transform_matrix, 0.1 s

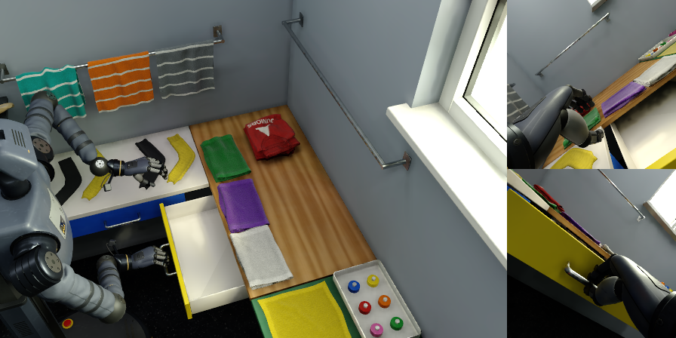R 396 80 713, 64 0 -77, 77 0 64, 0, tips 16 40 124, 21 54 125, 5 54 125, -12 58 121, -27 55 110. L 446 276 952, 60 -11 -79, -78 14 -61, 50, tips 15 -14 124, 21 -79 125, 4 -79 125, -12 -80 122, -27 -82 109. Base. Camera 390 -1091 2397, 21 66 -73, 95 -31 -1
right matrix: -0.003 0.768 0.640 0.396 1.000 0.004 0.000 0.080 -0.003 0.640 -0.768 0.713; gripper: 0.000; thumb: 0.016 0.040 0.124; index: 0.021 0.054 0.125; middle: 0.005 0.054 0.125; ring: -0.012 0.058 0.121; little: -0.027 0.055 0.110
left matrix: -0.176 -0.778 0.603 0.446 -0.984 0.138 -0.110 0.276 0.002 -0.613 -0.790 0.952; gripper: 0.050; thumb: 0.015 -0.014 0.124; index: 0.021 -0.079 0.125; middle: 0.004 -0.079 0.125; ring: -0.012 -0.080 0.122; little: -0.027 -0.082 0.109
base: 0.000 0.000 0.000

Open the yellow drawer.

right matrix: 0.001 0.768 0.640 0.394 1.000 -0.006 0.006 0.080 0.009 0.640 -0.768 0.716; thumb: 0.022 0.078 0.102; index: 0.019 0.034 0.116; middle: 0.005 0.044 0.120; ring: -0.012 0.055 0.120; little: -0.027 0.050 0.108
left matrix: -0.176 -0.778 0.603 0.445 -0.984 0.138 -0.109 0.275 0.002 -0.613 -0.790 0.952
base: -0.006 0.000 0.000
